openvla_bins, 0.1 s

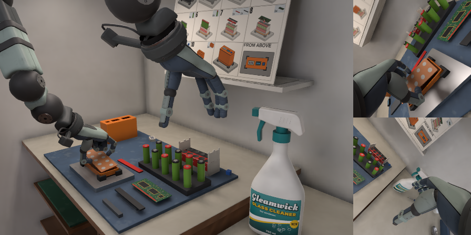R 22 -3 479, 2 96 28, 81 -18 55, 81, tips 13 -10 103, 18 89 104, 3 90 105, -11 90 102. L -205 114 806, 4 90 43, -78 29 -55, 26, tips 13 -13 91, 13 -65 91, 5 -38 53, -8 -36 47. Base. Camera 378, -2 -96 -28

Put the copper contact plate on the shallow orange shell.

128 128 128 128 128 128 255 128 128 128 128 128 128 128 128 128 128 128 128 127 128 127 128 128 128 35 128 128 128 128 128 128 128 128 128 128 128 128 128 128 128
